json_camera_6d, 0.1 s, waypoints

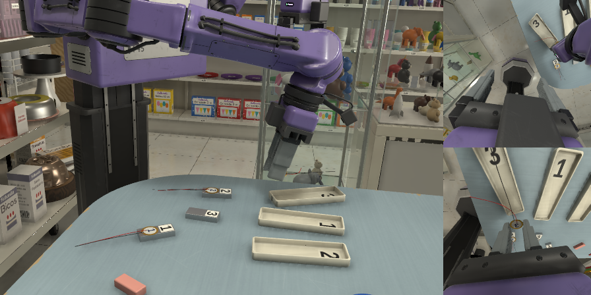R 96 39 768, -31 91 30, 10 34 -94, 26. L 157 -176 857, -3 94 34, -71 21 -67, 94. Camera 359, 3 -94 -34
{"right": {"position": [0.096, 0.039, 0.768], "rotation": [0.947, 0.256, 0.194, 0.100, 0.340, -0.935], "gripper": 0.026}, "left": {"position": [0.157, -0.176, 0.857], "rotation": [0.707, 0.260, -0.658, -0.707, 0.214, -0.674], "gripper": 0.094}}

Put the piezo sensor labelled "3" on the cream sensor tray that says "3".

{"right": {"position": [0.108, 0.047, 0.775], "rotation": [0.906, 0.401, -0.133, -0.274, 0.316, -0.908], "gripper": 0.024}, "left": {"position": [0.157, -0.176, 0.857], "rotation": [0.706, 0.260, -0.658, -0.707, 0.214, -0.674], "gripper": 0.094}}
